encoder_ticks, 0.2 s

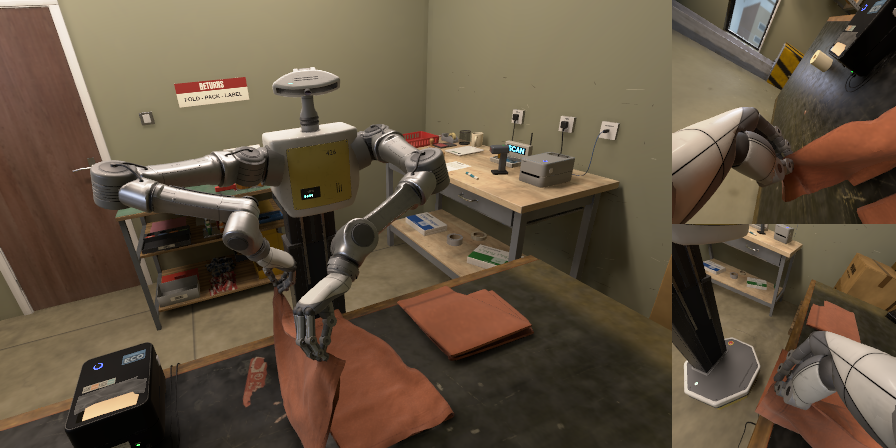R joints 71 86 -81 142 108 -52 -21, 378 -241 178, -25 -16 -95, 4 98 -18, 0, tips 18 49 132, 25 61 135, 6 56 133, -11 56 131. L joints 92 15 -90 71 58 -25 19, 762 -234 253, 45 -12 -89, -23 94 -24, 0, tips 18 -46 132, 25 -60 135, 6 -58 134, -11 -56 131. Torso joints 804. Base. Camera 1292 -359 768, -86 29 -42, 35 93 -8
2858,3021,1129,3659,3271,1451,1812,0,18,49,132,25,61,135,6,56,133,-11,56,131,3094,2223,1025,2852,2703,1763,2260,0,18,-46,132,25,-60,135,6,-58,134,-11,-56,131,804,0,0,2048

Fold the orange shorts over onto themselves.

2868,2982,1129,3665,3247,1444,1865,0,18,58,129,23,54,132,6,56,132,-11,56,131,3109,2263,1005,2888,2765,1775,2201,0,18,-55,128,23,-52,132,6,-56,133,-11,-57,131,804,0,0,2048
